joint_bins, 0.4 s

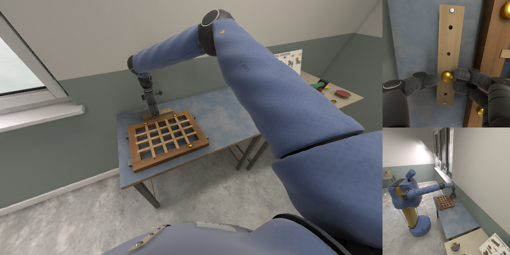R joints 104 -7 -123 67 -62 26 -32, 865 200 35, 1 1 -100, -95 -32 -1, 26, tips 0 -25 158, 15 23 160, -15 23 160. Torso joints 629. Base. Head -5 47. Camera 137 -8 644, 67 -6 -74, -8 -100 0

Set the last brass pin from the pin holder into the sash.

125 127 127 126 129 126 128 43 128 128 128 128 128 128 128 128 129 128 128 128 128 128 128
